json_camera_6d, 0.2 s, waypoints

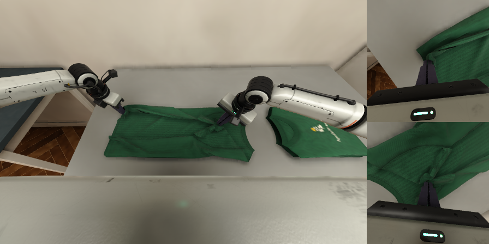R 178 0 584, -13 34 93, -74 -66 14, 3. L -319 -56 632, -1 35 94, 91 38 -13, 2. Base. Head 0 58. Camera 1349, 0 -53 -85
{"right": {"position": [0.178, 0.000, 0.584], "rotation": [-0.660, 0.672, -0.336, -0.741, -0.657, 0.140], "gripper": 0.003}, "left": {"position": [-0.319, -0.056, 0.632], "rotation": [0.407, -0.856, 0.319, 0.914, 0.384, -0.134], "gripper": 0.002}, "base": [0.000, 0.000, 0.000], "head": [0.000, 1.014]}

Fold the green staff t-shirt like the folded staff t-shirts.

{"right": {"position": [0.178, 0.005, 0.580], "rotation": [-0.680, 0.657, -0.326, -0.721, -0.679, 0.139], "gripper": 0.000}, "left": {"position": [-0.322, -0.048, 0.626], "rotation": [0.433, -0.848, 0.304, 0.901, 0.412, -0.134], "gripper": 0.000}, "base": [0.000, 0.000, 0.000], "head": [0.000, 1.013]}
